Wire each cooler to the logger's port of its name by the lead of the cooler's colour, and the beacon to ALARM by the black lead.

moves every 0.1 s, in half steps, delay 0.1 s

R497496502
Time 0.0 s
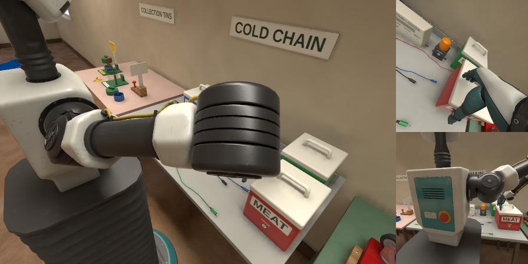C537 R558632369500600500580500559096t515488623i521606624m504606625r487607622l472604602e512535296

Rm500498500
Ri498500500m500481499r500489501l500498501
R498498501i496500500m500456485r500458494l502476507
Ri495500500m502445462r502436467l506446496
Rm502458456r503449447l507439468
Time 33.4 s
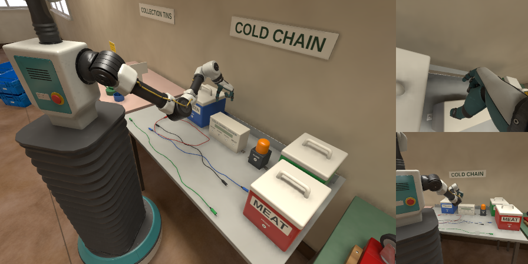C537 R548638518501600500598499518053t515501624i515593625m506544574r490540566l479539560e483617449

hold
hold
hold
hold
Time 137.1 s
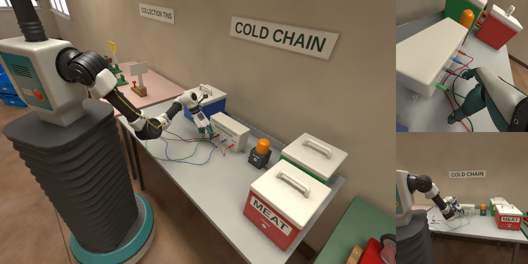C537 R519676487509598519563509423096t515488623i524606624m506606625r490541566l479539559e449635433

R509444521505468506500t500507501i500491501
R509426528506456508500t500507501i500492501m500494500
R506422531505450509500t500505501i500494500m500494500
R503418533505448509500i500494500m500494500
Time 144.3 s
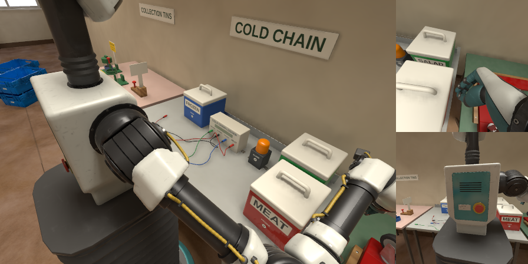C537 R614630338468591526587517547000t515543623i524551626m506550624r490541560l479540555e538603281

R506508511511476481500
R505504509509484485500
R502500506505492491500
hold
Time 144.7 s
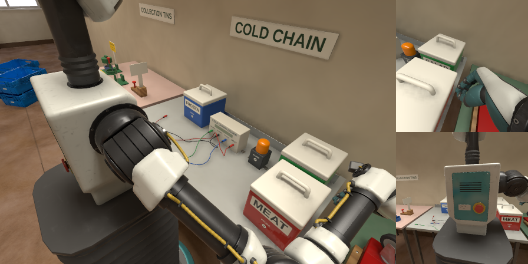C537 R616632341475593528578502563000t515543623i524551626m506550624r490541560l479540555e537603280

hold
hold
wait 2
R494496499
R494496499500498500500
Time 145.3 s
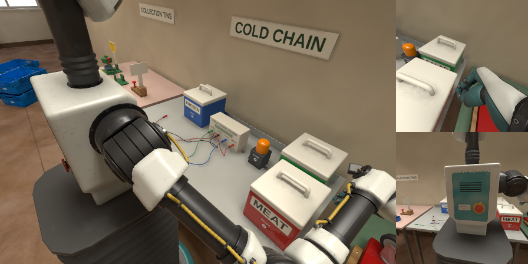C537 R617632341476593529577500564000t515543623i524551626m506550624r490541560l479540555e537603280

hold
hold
hold
R493526508
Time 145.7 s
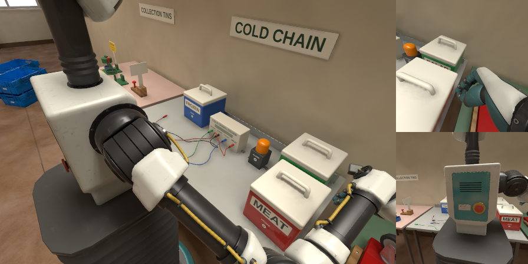C537 R616632341476593529577500564000t515543623i524551626m506550624r490541560l479540555e537603280

R490558516
R490586513
R497596505
R498602501
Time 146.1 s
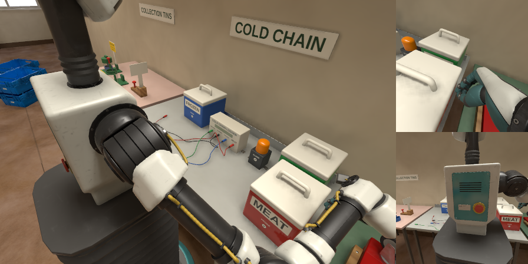C537 R615646343476593529576500564000t515543623i524551626m506550624r490541560l479540555e535608282

R497602500
R497598500
R497590502
R497580502i499497499
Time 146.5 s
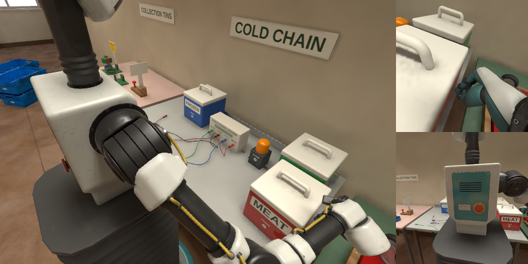C537 R615668343475593529576500565000t515543623i524551626m506550624r490541560l479540555e532617290

R496568501
R492544506
R490520510
R487506513
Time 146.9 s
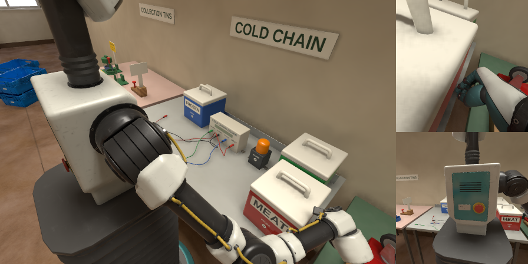C537 R615681344476593529576500565000t515542623i524550626m506550624r490541560l479540555e532621297

R486502511
Ri500498499
hold
hold
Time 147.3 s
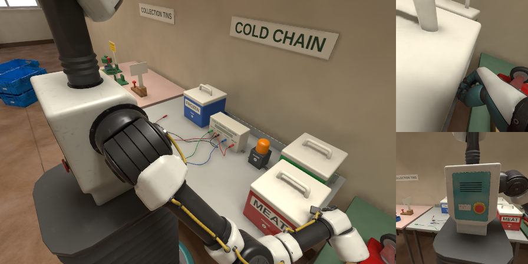C537 R614682344477593528577500564000t515542623i524550625m506550624r490541560l479540555e531622297

R478498517t500501499
R470496526501498504500
R468492527i500499500
R467490529
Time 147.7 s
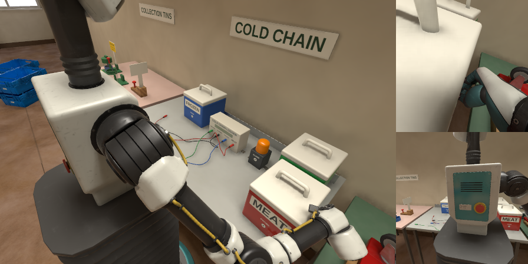C537 R614681345477593528577500564000t515542623i523550625m506550624r490541560l479540555e530623296

R459488535
R449488545
R439488555
R433486560
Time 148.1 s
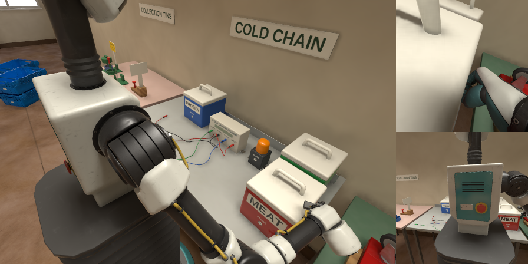C537 R610681348477594526577501564000t515541623i522550625m506550624r490541560l479540555e527625294

R431486561
R433486563t500502499
R434488562m500499500
R433490563t500502499i502500500
